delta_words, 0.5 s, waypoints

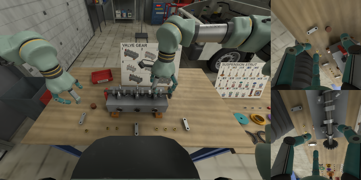R 111 357 327, -2 99 -11, 67 9 74, 82, tips 0 -23 147, 63 36 146, -45 26 146. L -281 376 279, 1 100 0, 2 0 100, 67, tips 0 79 146, 20 -12 147, -20 -11 147. Base. Head 0 48. Camera 1416, 0 74 67, 100 0 0

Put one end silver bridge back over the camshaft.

R right 102 down 13 near 48 tipaway 4 cw 58 tipright 5 close 1t500500500i500500500m501500500 L right 0 close 1t500500500i500500500m500500500 B500500500 E500499
